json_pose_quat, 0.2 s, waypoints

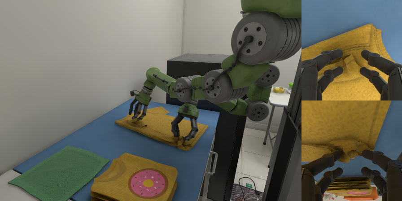R 337 5 50, 8 51 -85, -99 14 0, 36, tips 18 -26 146, 18 26 147, -18 26 146, -18 -26 146. L 644 -87 54, 37 27 -89, 78 -61 13, 32, tips 18 24 146, 18 -24 146, -18 -24 146, -18 24 146. Base. Camera 161 702 488, 41 -84 -35, -90 -43 -1
{"right": {"position": [0.337, 0.005, 0.050], "rotation": [0.205, -0.630, 0.728, 0.176], "gripper": 0.036, "thumb": [0.018, -0.026, 0.146], "index": [0.018, 0.026, 0.147], "middle": [-0.018, 0.026, 0.146], "ring": [-0.018, -0.026, 0.146]}, "left": {"position": [0.644, -0.087, 0.054], "rotation": [0.040, -0.868, -0.438, -0.231], "gripper": 0.032, "thumb": [0.018, 0.024, 0.146], "index": [0.018, -0.024, 0.146], "middle": [-0.018, -0.024, 0.146], "ring": [-0.018, 0.024, 0.146]}, "base": [0.000, 0.000, 0.000]}

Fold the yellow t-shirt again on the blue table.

{"right": {"position": [0.337, 0.006, 0.059], "rotation": [0.195, -0.632, 0.730, 0.171], "index": [0.018, 0.026, 0.146]}, "left": {"position": [0.644, -0.073, 0.058], "rotation": [0.047, -0.864, -0.450, -0.221], "gripper": 0.026, "thumb": [0.018, 0.021, 0.145], "index": [0.018, -0.020, 0.145], "middle": [-0.018, -0.020, 0.145], "ring": [-0.018, 0.020, 0.145]}}
